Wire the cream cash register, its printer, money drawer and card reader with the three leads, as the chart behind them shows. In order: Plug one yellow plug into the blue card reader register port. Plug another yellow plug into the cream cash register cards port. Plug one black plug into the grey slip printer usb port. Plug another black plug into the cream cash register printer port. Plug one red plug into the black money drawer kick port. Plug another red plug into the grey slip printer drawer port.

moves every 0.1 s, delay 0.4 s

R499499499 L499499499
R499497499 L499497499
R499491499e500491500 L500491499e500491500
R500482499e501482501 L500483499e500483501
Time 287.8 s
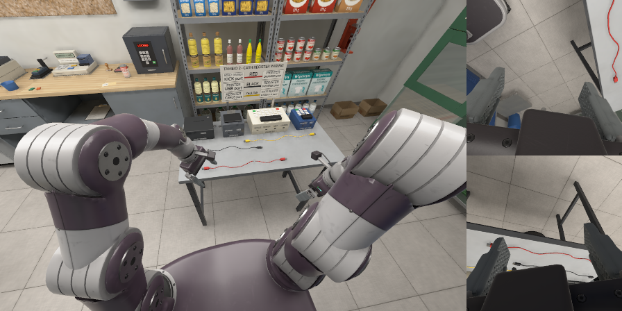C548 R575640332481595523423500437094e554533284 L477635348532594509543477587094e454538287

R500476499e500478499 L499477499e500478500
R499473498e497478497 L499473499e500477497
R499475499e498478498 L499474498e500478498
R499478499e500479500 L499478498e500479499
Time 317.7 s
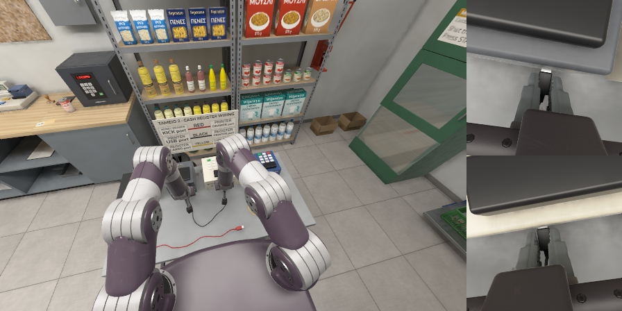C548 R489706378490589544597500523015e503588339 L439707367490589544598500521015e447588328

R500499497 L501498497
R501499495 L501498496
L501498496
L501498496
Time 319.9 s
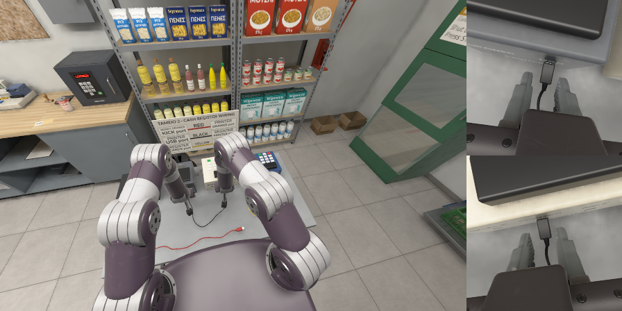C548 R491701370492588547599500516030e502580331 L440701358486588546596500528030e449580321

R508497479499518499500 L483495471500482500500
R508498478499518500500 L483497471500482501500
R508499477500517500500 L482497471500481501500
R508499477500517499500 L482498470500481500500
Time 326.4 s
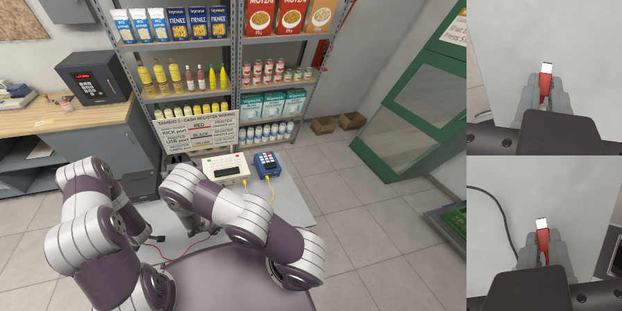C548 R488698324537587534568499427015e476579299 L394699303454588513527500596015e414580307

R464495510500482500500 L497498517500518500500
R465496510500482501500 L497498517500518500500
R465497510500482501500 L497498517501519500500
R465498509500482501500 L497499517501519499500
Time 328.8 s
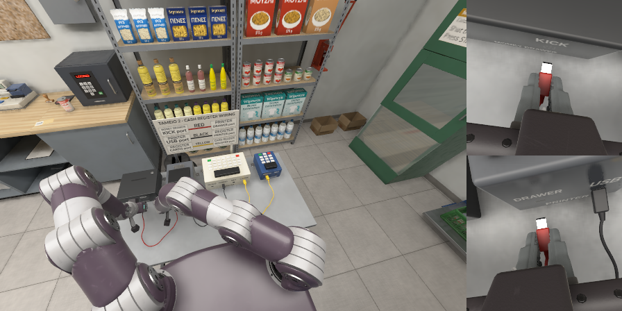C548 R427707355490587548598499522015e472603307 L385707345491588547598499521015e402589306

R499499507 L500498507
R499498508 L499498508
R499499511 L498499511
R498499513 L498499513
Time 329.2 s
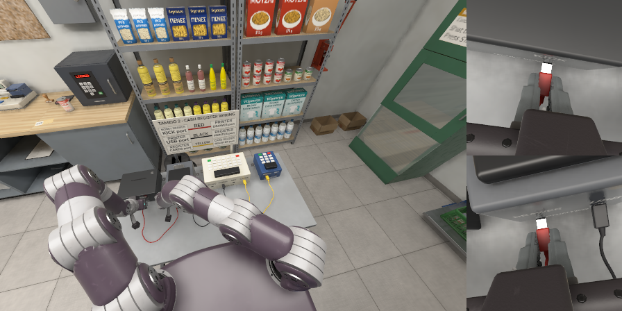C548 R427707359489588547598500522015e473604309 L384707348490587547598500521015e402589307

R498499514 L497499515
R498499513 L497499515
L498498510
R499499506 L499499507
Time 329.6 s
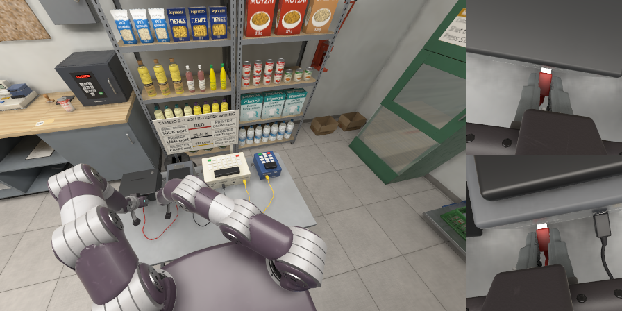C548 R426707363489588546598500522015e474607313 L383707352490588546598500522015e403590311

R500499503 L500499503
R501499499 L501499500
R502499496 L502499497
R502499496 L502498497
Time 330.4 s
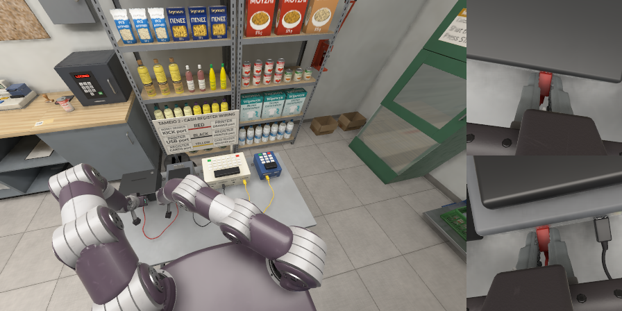C548 R426707362489588547598501522015e474606311 L383708351489588547598500522015e403590309

hold
hold
hold
R503494497 L502495497
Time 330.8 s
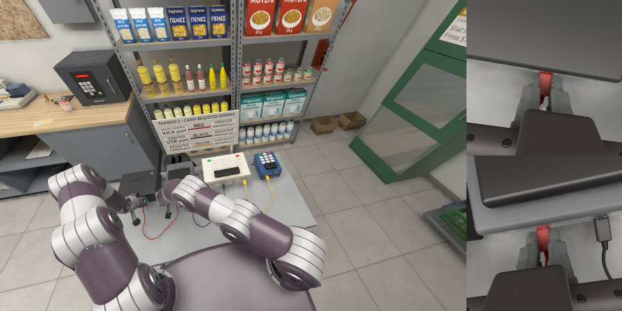C548 R426707361489587547598500522015e474606310 L383708351489587547598500521020e403590308

R505486492 L502486491
R507476484 L503476482
R510468475 L503468475
R514464470 L502464469
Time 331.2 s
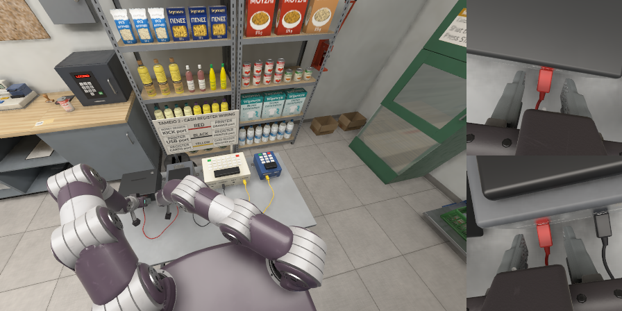C548 R426707361489587547598500522046e473605310 L383707351490587547598500521046e403589308

R517463468499501499500 L501463464
R518465468 L500465464
R518469470 L500469467
R516475475 L500475472
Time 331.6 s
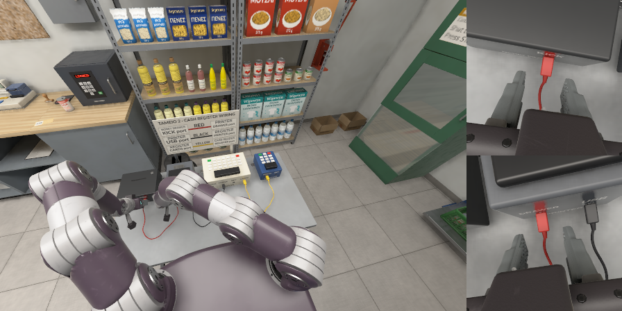C548 R429696353488587548598501522046e474588305 L384696342489587548598500522046e403576300

R513482480 L499481479
R509489487 L500488486
R505495495
R502498499 L501499499
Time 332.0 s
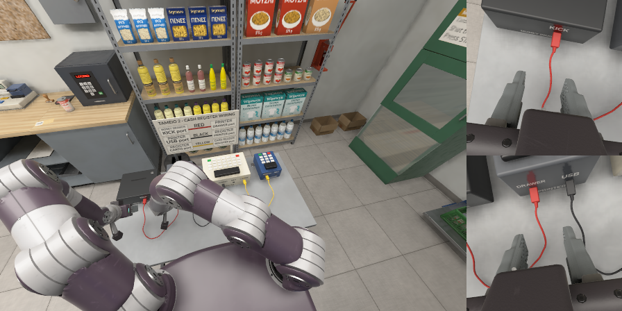C548 R434683342489587547598501521046e477575299 L383683329489587548598500522046e403565291

hold
hold
hold
hold
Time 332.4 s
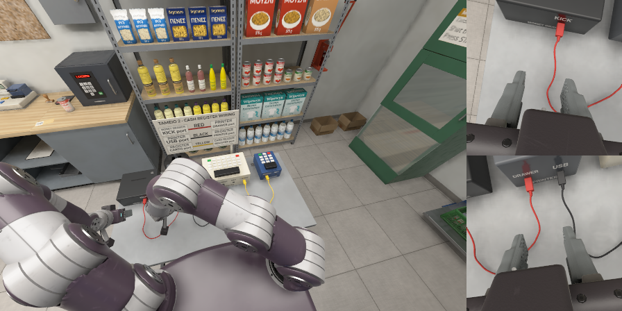C548 R438677336490588547598500521046e479568296 L383677323490587548598500522046e404560286

hold
hold
hold
hold
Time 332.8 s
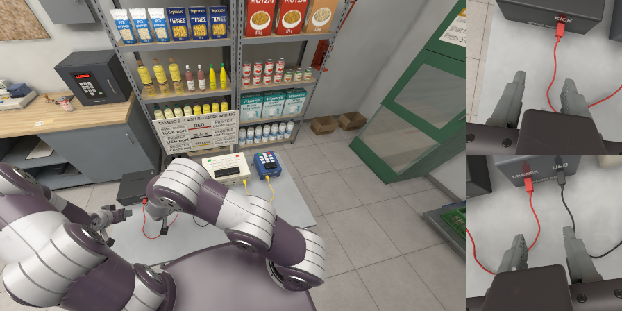C548 R438677336490588547598500521046e479568295 L383678323490587547598500521046e404559286

hold
hold
hold
hold
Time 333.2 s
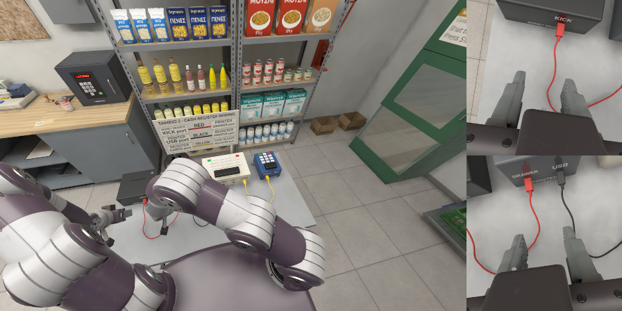C548 R438677336490588547598500521046e479568296 L383678323490587547598500521046e404560286

hold
hold
hold
hold
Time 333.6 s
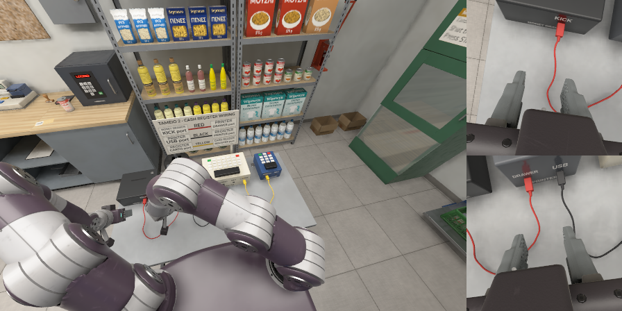C548 R438677336490588547598500521046e479568296 L383678323490587547598500521046e404560286

done
